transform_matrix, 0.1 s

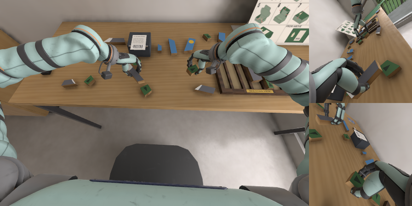R 525 -153 878, 1 0 -100, 85 52 0, 29, tips 13 19 104, 20 61 105, 6 61 105. L 496 112 879, 3 -5 -100, -61 79 -6, 21, tips 13 -23 104, 20 -57 105, 5 -56 105. Base. Camera 192 3 1240, 41 3 -91, 5 -100 -1
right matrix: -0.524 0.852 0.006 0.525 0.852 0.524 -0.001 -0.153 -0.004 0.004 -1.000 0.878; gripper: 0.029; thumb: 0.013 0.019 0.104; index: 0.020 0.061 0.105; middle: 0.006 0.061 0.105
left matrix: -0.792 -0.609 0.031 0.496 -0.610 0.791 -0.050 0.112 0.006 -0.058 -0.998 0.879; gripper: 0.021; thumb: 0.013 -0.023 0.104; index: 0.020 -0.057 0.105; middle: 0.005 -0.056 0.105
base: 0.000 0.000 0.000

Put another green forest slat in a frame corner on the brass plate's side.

right matrix: -0.563 0.827 0.005 0.524 0.827 0.563 -0.002 -0.157 -0.005 0.003 -1.000 0.878; gripper: 0.014; thumb: 0.014 0.034 0.101; index: 0.019 0.052 0.104; middle: 0.005 0.053 0.103
left matrix: -0.859 -0.511 0.037 0.494 -0.513 0.857 -0.057 0.094 -0.002 -0.068 -0.998 0.874; gripper: 0.006; thumb: 0.014 -0.036 0.100; index: 0.019 -0.050 0.103; middle: 0.005 -0.049 0.103
